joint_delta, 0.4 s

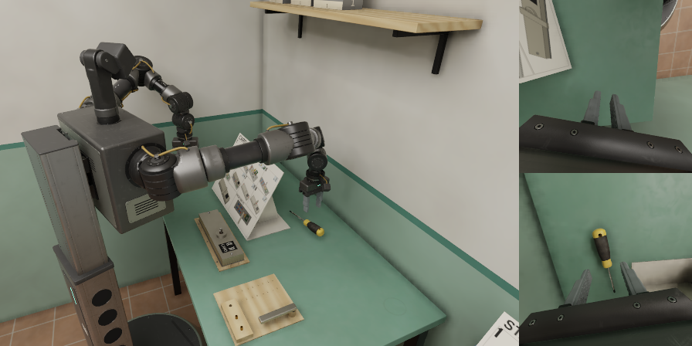R joints 100 25 -124 66 -65 20 52, 637 -321 107, 0 0 -100, -99 17 0, 52. L joints 112 35 -126 122 -62 4 -137, 448 262 140, 0 0 -100, -77 64 0, 18. Torso joints 742. Base. Camera -293 -1013 874, 60 64 -48, 73 -68 1

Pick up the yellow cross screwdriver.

R495501501500505494502500
